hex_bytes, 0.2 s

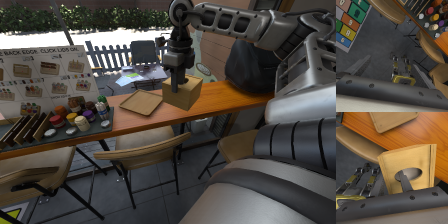R 36 215 398, 0 100 1, 54 -1 84, 36. L -462 2 36, 0 100 0, 76 0 65, 110. Base. Head -41 40. Camera 412, 0 64 76, 100 0 0

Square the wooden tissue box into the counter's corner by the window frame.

8195BA7F87F48029A8FCD800800800800800800000800800800800800
